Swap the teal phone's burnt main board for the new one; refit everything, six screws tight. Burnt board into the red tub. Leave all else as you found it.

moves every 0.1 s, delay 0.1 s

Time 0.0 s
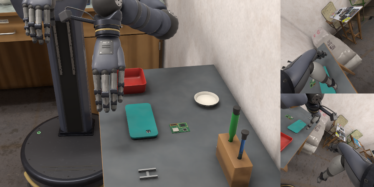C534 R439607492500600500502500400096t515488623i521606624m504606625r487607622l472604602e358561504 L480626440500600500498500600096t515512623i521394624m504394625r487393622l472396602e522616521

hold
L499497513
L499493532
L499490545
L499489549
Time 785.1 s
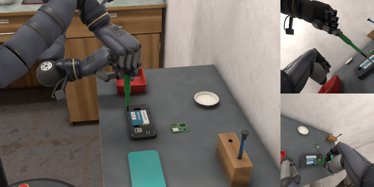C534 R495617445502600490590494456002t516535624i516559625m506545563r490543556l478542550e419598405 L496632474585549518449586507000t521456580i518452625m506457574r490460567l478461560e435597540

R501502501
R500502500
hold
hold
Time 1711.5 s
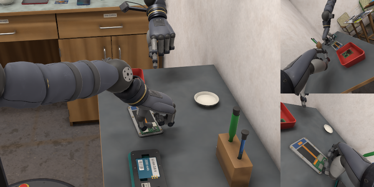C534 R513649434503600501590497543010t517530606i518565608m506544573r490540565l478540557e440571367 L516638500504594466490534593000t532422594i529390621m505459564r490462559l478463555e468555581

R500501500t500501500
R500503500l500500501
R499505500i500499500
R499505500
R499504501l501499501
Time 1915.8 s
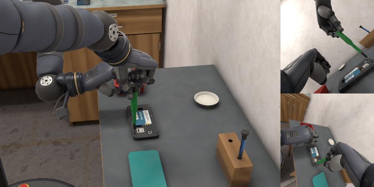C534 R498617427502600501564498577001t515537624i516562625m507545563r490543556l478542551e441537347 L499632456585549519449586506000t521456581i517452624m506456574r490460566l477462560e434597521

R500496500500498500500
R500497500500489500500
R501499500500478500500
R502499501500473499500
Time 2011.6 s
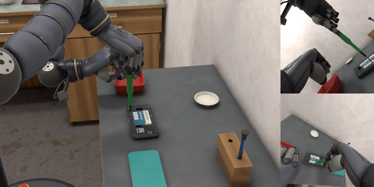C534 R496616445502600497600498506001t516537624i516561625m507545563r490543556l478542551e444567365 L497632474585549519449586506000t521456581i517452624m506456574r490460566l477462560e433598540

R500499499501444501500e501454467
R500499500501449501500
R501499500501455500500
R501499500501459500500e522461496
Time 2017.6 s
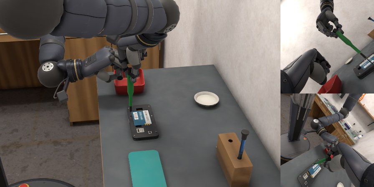C534 R497617445501600503447498585002t515536624i516561624m507545563r490543556l478542551e465543369 L497632474585549519449586506000t521456581i517452624m506456574r490460566l477462560e433598540

R500496500
R500496500
hold
R499500500
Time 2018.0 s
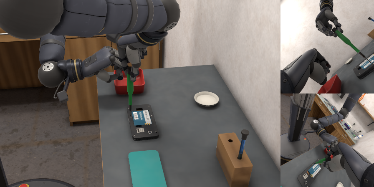C534 R497616445501600503447498585002t516536624i516561624m507545563r490543556l478542551e465542368 L497632474585549519449586506000t521456581i517452624m506456574r490460566l477462560e433598540

R500501500
R500502500
hold
hold
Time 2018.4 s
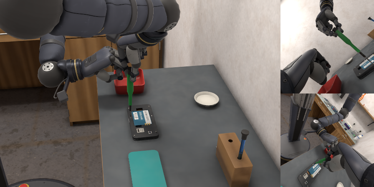C534 R497616445501600503447498585002t516536624i516561624m507545563r490543556l478542551e465543368 L497632474585549519449586506000t521456581i517452624m506456574r490460566l477462560e433598540

hold
R500500500499500499500
R500499500
R500499500499500499500
R500500500
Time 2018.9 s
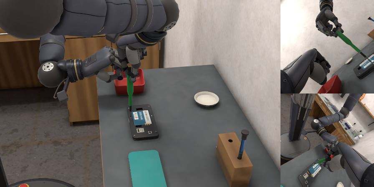C534 R497616445502600502447499585002t516536624i516561624m507545563r490543556l478542551e465542368 L497632474585549519449586506000t521456581i517452624m506456574r490460566l477462560e433598540

hold
Rt503520493i503483494
hold
hold
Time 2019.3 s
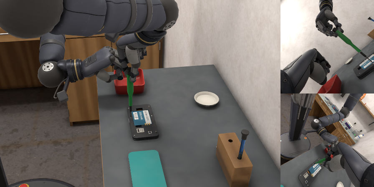C534 R497616445502600502447500585001t516536624i516561625m507545563r490543556l478542551e465542368 L497632474585549519449586506000t521456581i517452624m506456574r490460566l477462560e433598540

hold
R500501500
hold
hold
hold
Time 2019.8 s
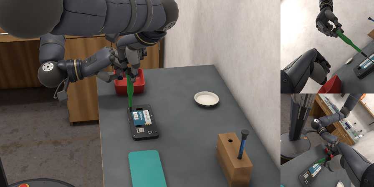C534 R497617445502600502447500585001t516537624i516561625m507545563r490543556l478542551e465542368 L497632474585549519449586506000t521456581i517452624m506456574r490460566l477462560e433598540

R499499502
R499498503
R499499502
hold
R500501500
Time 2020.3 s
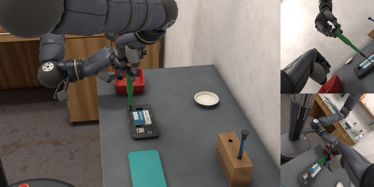C534 R497616446502600502447500585001t516537624i516561625m507545563r490543556l478542551e465542368 L497632474585549519449586506000t521456581i517452624m506456574r490460566l477462560e433598540

hold
hold
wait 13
R500500499
hold
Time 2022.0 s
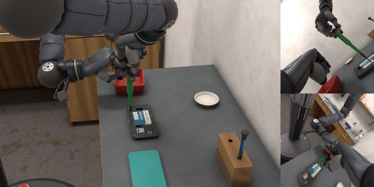C534 R497617446502600502447500585001t516537624i516561625m507545563r490543556l478542551e465543369 L497632474585549519449586506000t521456581i517452624m506456574r490460566l477462560e433598540

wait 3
R500501500
hold
hold
R500499500
R500498500
hold
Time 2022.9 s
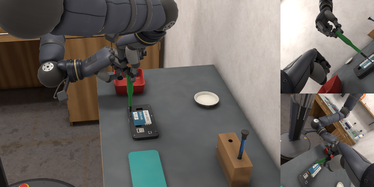C534 R497617445502600502447500585001t516537624i516561625m507545563r490543556l478542551e465543368 L497632474585549519449586506000t521456581i517452624m506456574r490460566l477462560e433598540

hold
R499500501
hold
hold
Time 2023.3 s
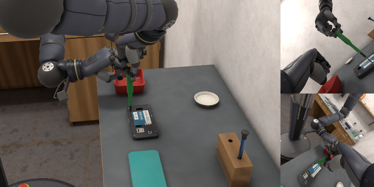C534 R497616445502600502447500585001t516537624i516561625m507545563r490543556l478542551e465542368 L497632474585549519449586506000t521456581i517452624m506456574r490460566l477462560e433598540

hold
R500501500
R500503500
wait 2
R500500500
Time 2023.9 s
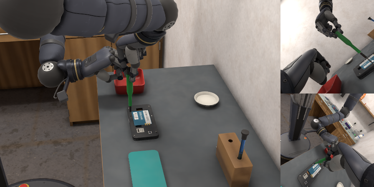C534 R497617446502600502447500585001t516537624i516561625m507545563r490543556l478542551e465543369 L497632474585549519449586506000t521456581i517452624m506456574r490460566l477462560e433598540

R500498499
hold
R500499500
R500500501
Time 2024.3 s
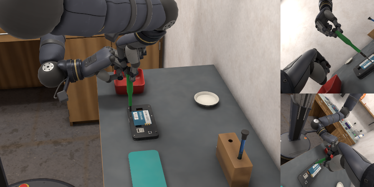C534 R497616445502600502447500585001t516537624i516561625m507545563r490543556l478542551e465543368 L497632474585549519449586506000t521456581i517452624m506456574r490460566l477462560e433598540

hold
hold
hold
R500501500
R500502500
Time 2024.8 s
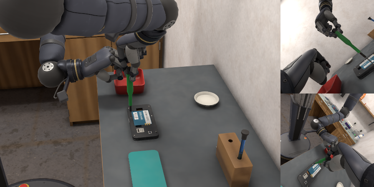C534 R497617445502600502447500585001t516537624i516561625m507545563r490543556l478542551e465543369 L497632474585549519449586506000t521456581i517452624m506456574r490460566l477462560e433598540

R500502500
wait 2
R500500500
R500498499
hold
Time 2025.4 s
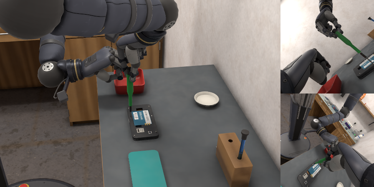C534 R497617446502600502447500585001t516537624i516561625m507545563r490543556l478542551e465543369 L497632474585549519449586506000t521456581i517452624m506456574r490460566l477462560e433598540

R500499500
hold
hold
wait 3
R499502500
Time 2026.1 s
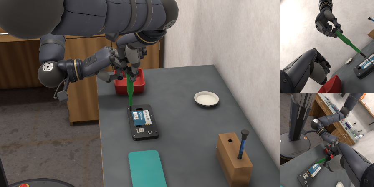C534 R497616445502600502447500585001t516537624i516561625m507545563r490543556l478542551e465543368 L497632474585549519449586506000t521456581i517452624m506456574r490460566l477462560e433598540

R499503500
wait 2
R500502500
R500503500
hold
R500503499500501500500e501498500
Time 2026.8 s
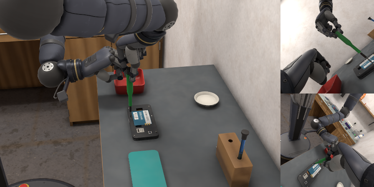C534 R497617446502600502447500585001t516537624i516561625m507545563r490543556l478542551e465543369 L497632474585549519449586506000t521456581i517452624m506456574r490460566l477462560e433598540

R500503498500507500500
R501503498500515500500
R500503498500523500500
R500503498500530500500
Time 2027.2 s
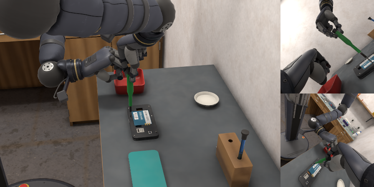C534 R497617445503600502456500590001t515537624i516561625m507545563r490543556l478542551e464542367 L497632474585549519449586506000t521456581i517452624m506456574r490460566l477462560e433598540

R499504499500534500500e486493483
R499504499500534500500
R499504499500534500500
R498504499500534501500e484507489
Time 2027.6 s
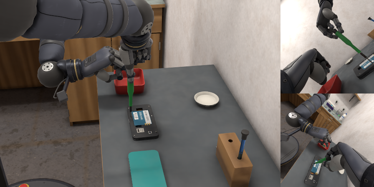C534 R497617445503600500507500600001t516537624i516561625m507545563r490543556l478542551e457539358 L496632474585549519449586506000t521456581i517452624m506456574r490460566l477462560e433597540

R498504499500533501500e481517491
R498504499500532500500
R499503499500527500500t504518493
R500503499500521500500
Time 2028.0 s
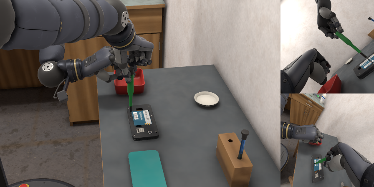C534 R496617445502600499552499586001t516537624i516561625m507545563r490543556l478542551e450546356 L497632474585549519449586506000t521456581i517452624m506456574r490460566l477462560e433597539

R500503499500512500500
R500503499499505500500
hold
hold
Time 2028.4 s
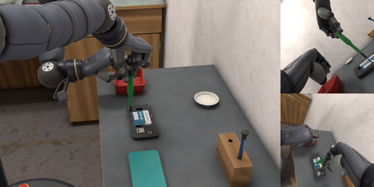C534 R497617445502600499564500577001t517537624i516561625m507545563r490543556l478542551e448548356 L497632474585549519449586506000t521456581i517452624m506456574r490460566l477462560e433597539

R499503499500507500500
R499504499500515500500
R498503499500524500500
R499503499500530500500
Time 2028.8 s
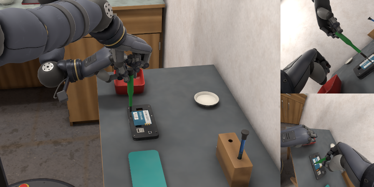C534 R497617445503600499571499570001t517537624i516561625m507545563r490543556l478542551e447551356 L497632474585549519449586506000t521456581i517452624m506456574r490460566l477462560e433597540

R499503500500533500500e498525515
R499503501499534501500t501518493
R499503501499535501500
R499503501500535500500
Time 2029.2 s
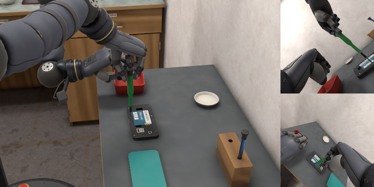C534 R496617445501600498597500525001t517537624i516561625m507545563r490543556l478542551e446564364 L497632474585549519449586506000t521456581i517452624m506456574r490460566l477462560e433597540

R499503500499534500500
R499503500499533500500e506522530
R499503501499528500500
R499503501499520501500
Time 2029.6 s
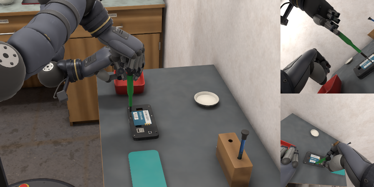C534 R496617445500600498598499482001t517537624i516561625m507545563r490543556l478542551e447571373 L497632474585549519449586506000t521456581i517452624m506456574r490460566l477462560e433597540

R499503500500511501500
hold
hold
R499502499
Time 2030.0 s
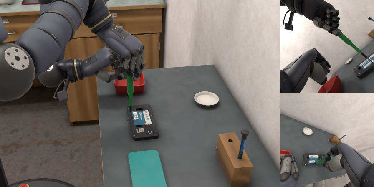C534 R496617445500600498593499464001t517537624i516561625m507545563r490543556l478542551e448575378 L497632474585549519449586506000t521456581i517452624m506456574r490460566l477462560e433597540

R500500500
R500498500
R500496501499498500500
R500496500499489499500
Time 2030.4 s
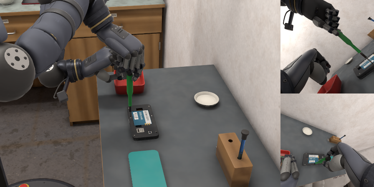C534 R496617445499600498593500464001t517537624i516562625m507545563r490543556l478542551e448575378 L497632474585549519449586506000t521456581i517452624m506456574r490460566l477462560e433597540

R500499499500476498500
R500500498500461499500e494472462
R500500498500450500500
R500499498500445500500e494456459
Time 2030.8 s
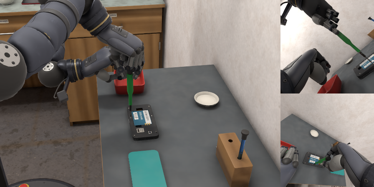C534 R496616445502600496600498497001t517537624i516562625m507545563r490543556l478542551e447568369 L497632474585549519449586506000t521456581i517452624m506456574r490460566l477462560e433597540

R500499499501444500500t500518493
R501499499501449501500
R502499500501456500500
R502499501502460500500e522460497
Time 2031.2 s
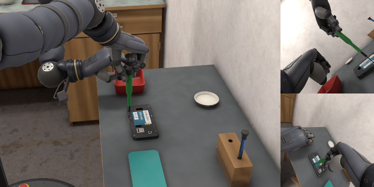C534 R496616444503600498573499569001t516537624i516562625m507545563r490543556l478542551e446551356 L497632474585549519449586506000t521456581i517452624m506456574r490460566l477462560e433597539

R502499500501465500500
R503498499501469500500
R502499500500470501500
R502500500500467500500e511504511
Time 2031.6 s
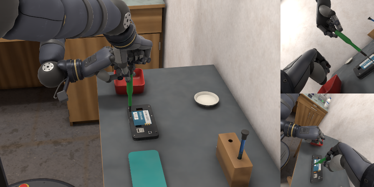C534 R496616444503600501528498596001t516537624i516562625m507545563r490543556l478542551e455537356 L497632474585549519449586506000t521456581i517452624m506456574r490460566l477462560e433598540

R501500501500462500500e507520514
R500499502501458501500
R500499502501453501500
R501500502501448500500
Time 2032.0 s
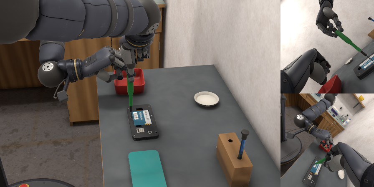C534 R497616444502600502475498597001t516537624i516562625m507545563r490543556l478542551e460542362 L497632474585549519449586506000t521456581i517452624m506456574r490460566l477462560e433597539

R501500502500444500500e532502543
R501499502499443499500
R500499502499443499500e528495546
R500500501499444500500e525489545
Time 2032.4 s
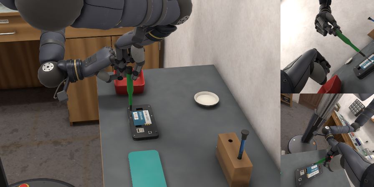C534 R497616445500600504413498550001t516537624i516562625m507545563r490543556l478542551e472543379 L497632474585549519449586506000t521456581i517452624m506456574r490460566l477462560e433597540

R500500500499453500500
R500500500499465500500
R500501500499479499500e506495515
R500502500
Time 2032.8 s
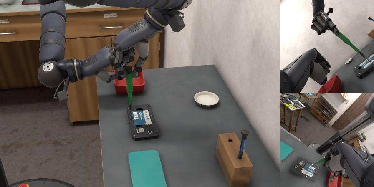C534 R497616446497600503401497483001t516537624i516562625m507545563r490543556l478542551e480541394 L497632474585549519449586506000t521456581i517452624m506456574r490460566l477462560e433598540

hold
R500501499
hold
hold
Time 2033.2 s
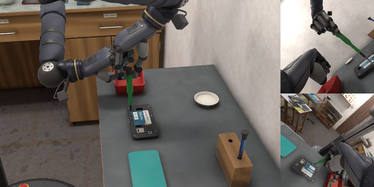C534 R497616446497600502403498476001t516537624i516562625m507545563r490543556l478542551e481540395 L497632474585549519449586506000t521456581i517452624m506456574r490460566l477462560e433597540

R501500500500500502500
R501499500t502517494
R500499500500500502500
R500500500
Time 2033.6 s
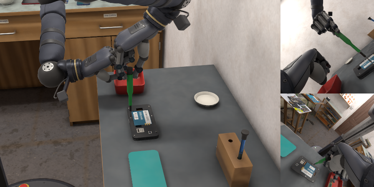C534 R497616446495600502403496476001t516537624i516562625m507545563r490543556l478542551e481540396 L497632474585549519449586506000t521456581i517452624m506456574r490460566l477462560e433597540

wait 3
R500500500
R501500500
hold
R501501500
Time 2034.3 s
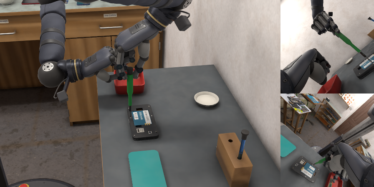C534 R497616446495600502403495476001t516537624i516562625m507545563r490543556l478542551e481540396 L497632474585549519449586506000t521456581i517452624m506456574r490460566l477462560e433597540

hold
hold
hold
R499500501
hold
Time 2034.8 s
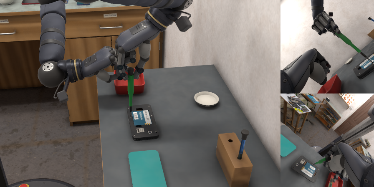C534 R498617446495600502403495476001t516537624i516562625m507545563r490543556l478542551e481541397 L497632474585549519449586506000t521456581i517452624m506456574r490460566l477462560e433597540

hold
hold
R500501500
R500502500
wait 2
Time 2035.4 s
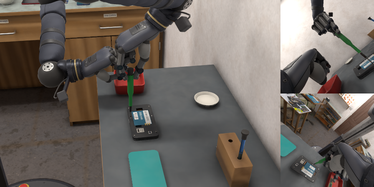C534 R497617446495600502403495476001t516537624i516562625m507545563r490543556l478542551e481541397 L497632474585549519449586506000t521456581i517452624m506456574r490460566l477462560e433597540

R500500500
R500498499
hold
hold
R500500500
